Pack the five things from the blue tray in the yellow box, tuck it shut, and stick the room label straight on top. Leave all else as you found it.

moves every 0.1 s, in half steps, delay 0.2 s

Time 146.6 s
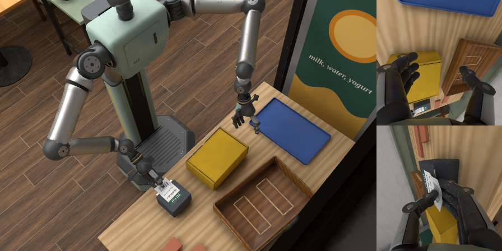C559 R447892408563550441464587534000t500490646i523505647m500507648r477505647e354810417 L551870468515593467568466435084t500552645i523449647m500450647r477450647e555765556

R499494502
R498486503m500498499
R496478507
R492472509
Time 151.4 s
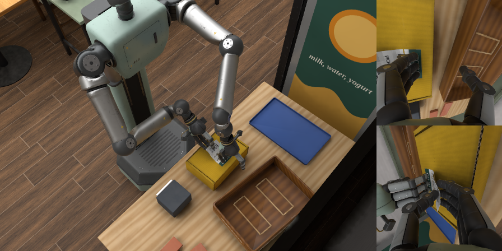C559 R507883452556564448453577544000t500490645i523504646m500506647r477505646e415831430 L532883431522596480570470435084t500552645i523449647m500450647r477450647e529777508

Ri500501500r500501500
Rt500498500i500502500m500501500r500502500
Rt500498500m500502500
Rt500496500i500504500m500504500r500504500 Lm500499500
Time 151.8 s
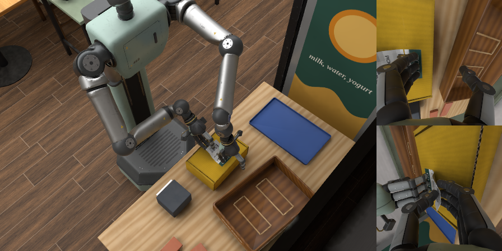C559 R507883452556564448453577544000t500490645i523504646m500507647r477505646e415831430 L532884431521596480570471435084t500552645i523450647m500450647r477450647e529777508

Rt500493500i500509500m500509499r500509500
Rt500492500i500510500m500512499r500510500
Rt500495500i500509500m500511498
Rm500508499 Lm500498500
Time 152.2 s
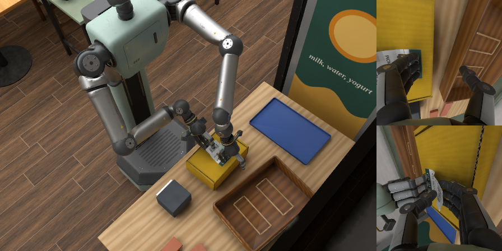C559 R507883451556564447453577544009t500485645i523510646m500512647r477510646e415831430 L532884431521596480570471435084t500552645i523450647m500450647r477450647e529777508

Lr500499500
hold
R493496510m500501499
R488494514
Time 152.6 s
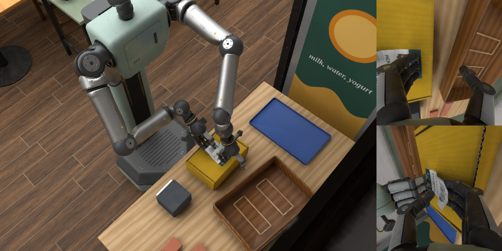C559 R507883451556564447453577544021t500482645i523517646m500521646r477516646e415831430 L532884431521596480570471435085t500552645i523449646m500450647r477450647e529777508

R484494521m500499499 Li500501500r500499500
R480494523m500499500
R477494523m500498500e533458483 Lm500502500
R473494526m500498500e531456482 Lm500505501
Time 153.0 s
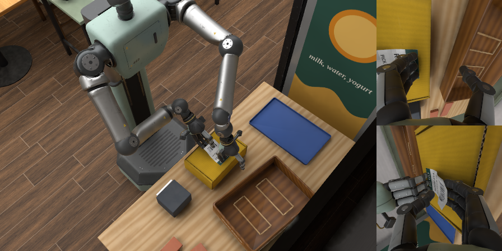C559 R505882453556564447454577544021t500482645i523517646m500520646r477517646e419828429 L532883431521596481570472434089t500552645i523449646m500446646r477448646e529777508

R475490527m500498500e532458488 Lm500508502r500501500
R479492520e525468495 Lm500509502
R484496513e511484498 Lm500510502r500501500
R489498509 Lm500511502
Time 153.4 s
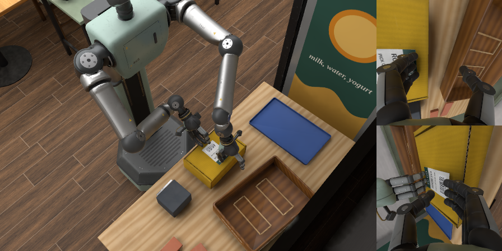C559 R501881458556564447454577544019t500482645i523517646m500518646r477517646e428816425 L531883431521596481570472434091t500552645i523450646m500444645r477449646e529777508

Lm500511502
R498498503 Lm500511502
Li500499500
Lm500501500
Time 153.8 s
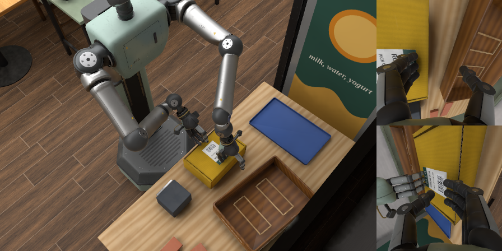C559 R499881459556564448453577544018t500482645i523517646m500517646r477517646e431812425 L532884431521596481570472435083t500552645i523449646m500451647r477449646e529777508

R498500503t500497500i500502500m500502500r500503500 Li500500501m500496500
R492502509501500503500t500494500i500506500m500505500r500506500 L502504501m500494499
R484504516502500504500m500505500e488510497 L502502501498502496500r500502501
R473510530506500506500m500504500e485514497 L502496501i500501501
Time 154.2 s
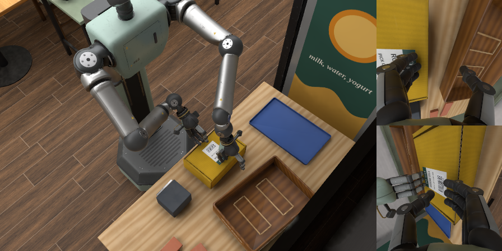C559 R498881459556564448453576544020t500481645i523518646m500518646r477518646e431812425 L532884431521596480570471435081t500553645i523449646m500453647r477448646e529777508

R463514538509502508500e483520501 L500492500497502498500
R457518543511502509500e476528503 L498488503498504499500r500499500
R459522540509502508500e469534503 L493488507r500499500
R468536529507502507500e468542508 L491494511
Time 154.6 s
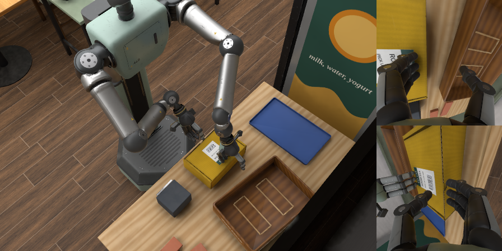C559 R492884466552570451450572548029t500476645i523523646m500523646r477522646e430814425 L532883430522595479569470434085t500552645i523449647m500450647r477450647e529777509

R481548518 L488500511498500499500
R496552507 L492504509
R507546497502500501500 L497506505
R511530491 L496508507
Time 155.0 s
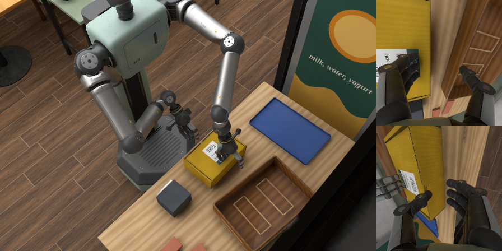C559 R487893471548574453447567552029t500476645i523523646m500523646r477522646e426821427 L530882432522595479568469433085t500552645i523450647m500450647r477449647e530775510

R512514486 L491508506
R511506488 L483506515
R507504493 L473506526i500498500
R504500498 L470506531i500497499m500499500
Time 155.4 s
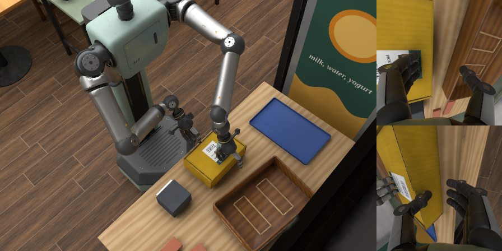C559 R490899468547575453447567552029t500476645i523523646m500523646r477522646e419829429 L529883433522595479568469433084t500552645i523452647m500450647r477451647e530776510

L469506532i500496499
R499498502 L471504533i500495499m500498500r500497499
L469504532r500496499
L469504532i500496500r500496500
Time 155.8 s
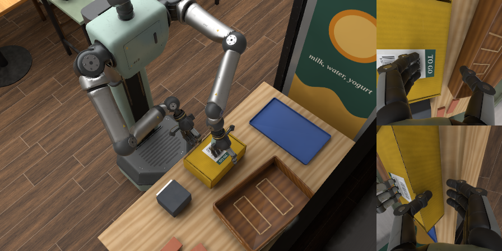C559 R490899467548575453447567552029t500476645i523523646m500523646r477522646e416831430 L523884439522595479568470433084t500553645i523451646m500451646r477452647e532776512

Rt500499500 L469504532m500497500r500496500
L470504531
L471502529m500497500e503496499
Rt500498501 L478494522
